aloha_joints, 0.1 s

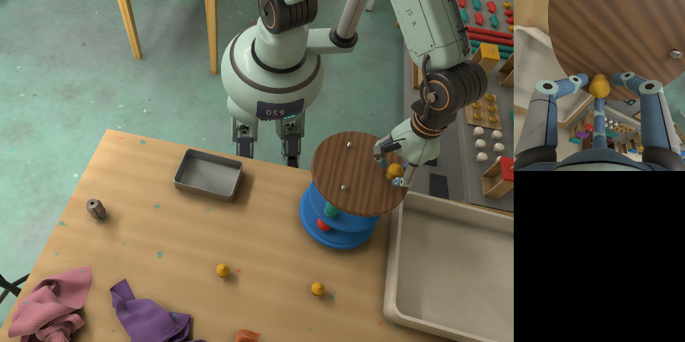R joints -21 17 100 -2 57 -144, 444 169 280, 0 1 -100, -97 24 0, 40, tips 0 -28 147, 24 14 146, -24 14 146. Torso joints 291. Base. Camera 828 -226 962, -51 12 -85, 13 99 6
[-0.361, 0.293, 1.738, -0.040, 0.996, -2.517, 0.28, 0.000, -0.028, 0.147, 0.024, 0.014, 0.146, -0.024, 0.014, 0.146, 0.291, 0.000, 0.000, 0.000]

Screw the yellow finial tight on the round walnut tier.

[-0.361, 0.290, 1.741, -0.041, 0.990, -2.711, 0.28, 0.000, -0.028, 0.147, 0.024, 0.014, 0.146, -0.024, 0.014, 0.146, 0.291, 0.000, 0.000, 0.000]
